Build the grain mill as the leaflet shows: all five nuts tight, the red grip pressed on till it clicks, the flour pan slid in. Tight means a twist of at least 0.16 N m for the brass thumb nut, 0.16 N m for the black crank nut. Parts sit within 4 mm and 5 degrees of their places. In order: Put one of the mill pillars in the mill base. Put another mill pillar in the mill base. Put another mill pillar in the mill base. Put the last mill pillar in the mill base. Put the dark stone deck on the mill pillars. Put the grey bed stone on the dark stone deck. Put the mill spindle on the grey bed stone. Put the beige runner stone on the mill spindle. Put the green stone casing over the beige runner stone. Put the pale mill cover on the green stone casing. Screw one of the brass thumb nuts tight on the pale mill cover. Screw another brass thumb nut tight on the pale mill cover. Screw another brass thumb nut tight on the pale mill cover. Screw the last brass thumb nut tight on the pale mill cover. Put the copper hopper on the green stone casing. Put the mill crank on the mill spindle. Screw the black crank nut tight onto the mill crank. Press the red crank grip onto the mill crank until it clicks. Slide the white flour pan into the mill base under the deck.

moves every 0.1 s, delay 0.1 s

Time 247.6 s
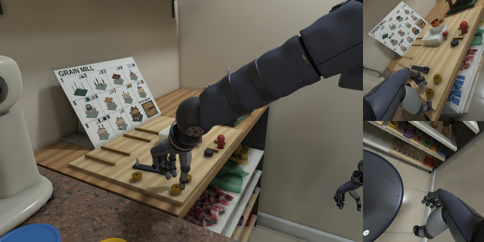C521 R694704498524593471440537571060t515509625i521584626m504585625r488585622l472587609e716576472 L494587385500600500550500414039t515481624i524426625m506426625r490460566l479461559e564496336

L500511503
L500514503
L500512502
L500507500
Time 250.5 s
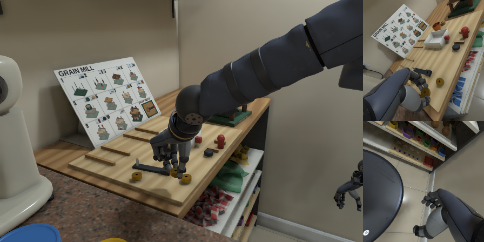C521 R694704498524593471440537571060t515509625i521584626m504585625r488585622l472587609e716576472 L494582386500600500550500414019t515470624i524436625m506435625r490459557l478459551e566494335

hold
L501491502501499500500
L502482506
L507475517500500500500
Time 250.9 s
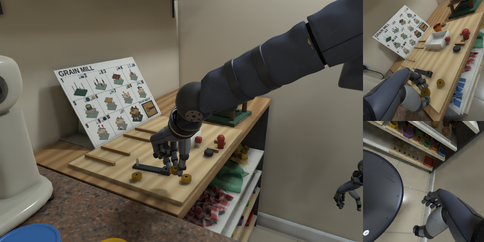C521 R694704498524593471440537571060t515509625i521584626m504585625r488585622l472587609e716576472 L494579387500600501551501414019t515470624i524436625m506435625r490458556l478458551e566493335

L511472531
L514477541500502500500
L516484547500503500500
L517489549500503500500
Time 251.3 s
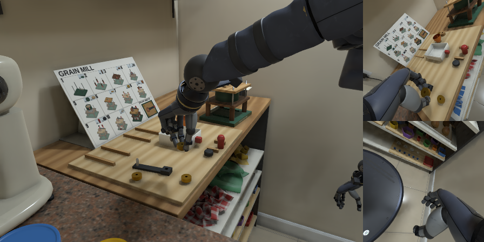C521 R694704498524593471440537571060t515509625i521584626m504585625r488585622l472587609e716576472 L499569401500600500549500413019t515470624i524436625m506435625r490458556l478458551e566486336

L517491550
L516492550500502499500
L516491550501502499500
L515490550501501500500
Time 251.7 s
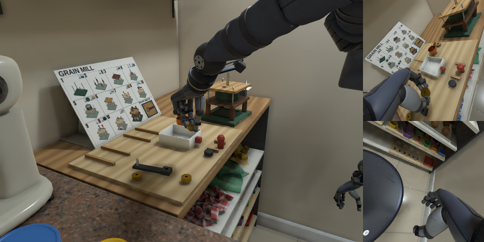C521 R694704498524593471440537571060t515509625i521584626m504585625r488585622l472587609e716576472 L506565422500600499546499411019t515470624i524436625m506435625r490458556l478458551e558480342

L514489550501501500500
L513488550
L513487550500500500500
L512487550
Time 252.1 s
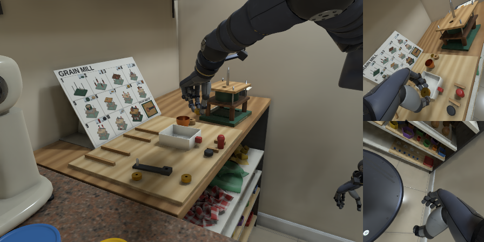C521 R694704498524593471440537571060t515509625i521584626m504585625r488585622l472587609e716576472 L512561444500600500545500411019t515470624i524436625m506435625r490458556l478458551e547486348

L512487551
L512487550500499500500
L512486550
L511486550500498500500
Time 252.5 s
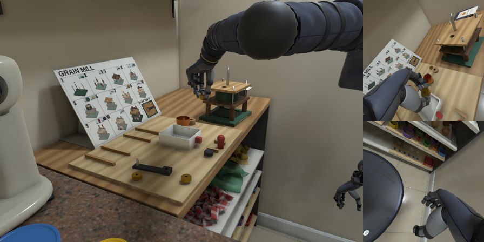C521 R694704498524593471440537571060t515509625i521584626m504585625r488585622l472587609e716576472 L517556463500600500546500411019t515470624i524436625m506435625r490458556l478458551e533502361

L511486550500497501500
L510486550500497501500
L510485551500496500500
L510485550500495500500e489511563
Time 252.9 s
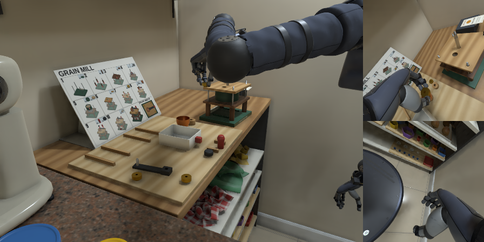C521 R694704498524593471440537571060t515509625i521584626m504585625r488585622l472587609e716576472 L522549488500600500550500413019t515470624i524436625m506435625r490458556l478458551e523516385

L510485550501494501500e493505560
L509486550501493501500
L509489550500493500500
L508498547500493500500
